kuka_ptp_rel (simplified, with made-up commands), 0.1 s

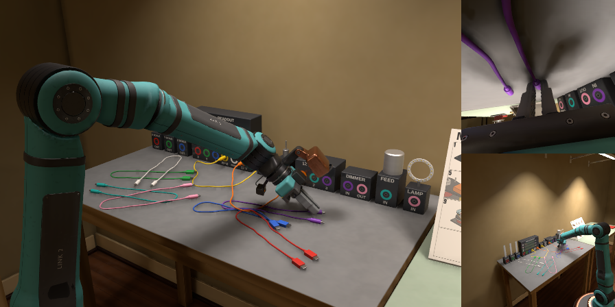R joints -9 6 113 -55 47 91, 773 -16 17, 48 -52 -70, 73 68 0, 10. Camera 23 -783 561, 50 80 -34, 84 -54 -3

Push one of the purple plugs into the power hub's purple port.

PTP_REL {A1 -0.07, A2 -0.48, A3 -0.76, A4 0.94, A5 0.76, A6 -1.33}
GRIP(0.2)
